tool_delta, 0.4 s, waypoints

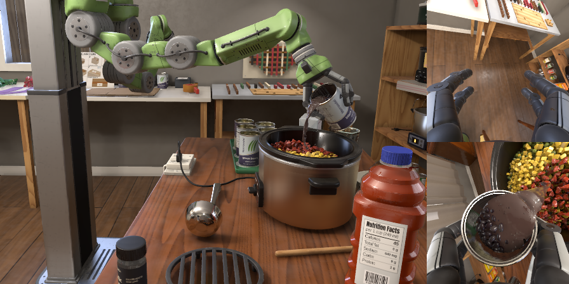R 321 189 1039, 48 82 -30, -79 55 27, 55, tips 19 -35 146, 18 37 146, -18 41 146, -18 -39 146. L -157 140 2115, 40 70 59, 92 -35 -20, 91, tips 18 54 146, 18 -53 147, -18 -54 147, -18 54 146. Base. Camera 444, 0 26 96, 100 -1 0

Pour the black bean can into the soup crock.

R507478519512500539486t500516496i500473493m500472494r500527494 L500500500500500500500 B500500500
